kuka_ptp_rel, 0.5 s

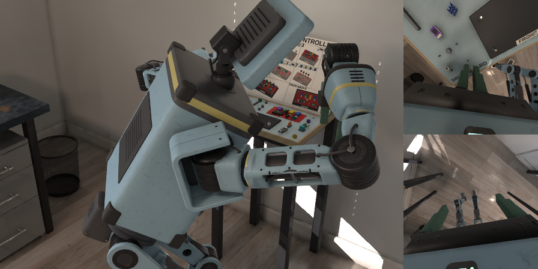R joints 134 31 -65 109 -67 115 -95, 411 -132 1102, 0 0 -100, 0 -100 0, 110. L joints -32 57 70 126 80 -101 5, 242 554 852, 0 1 -100, 1 -100 -1, 11. Torso joints 356. Base. Camera -87 -1296 1757, 11 87 -48, 99 -12 0

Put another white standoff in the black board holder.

R: PTP_REL {A1 0.05, A2 -0.01, A3 0.03, A4 0.10, A5 0.08, A6 -0.01, A7 0.13}
L: PTP_REL {A1 2.63, A2 9.90, A3 -3.78, A4 0.30, A5 3.22, A6 1.28, A7 10.39}
L: GRIP(6.8)
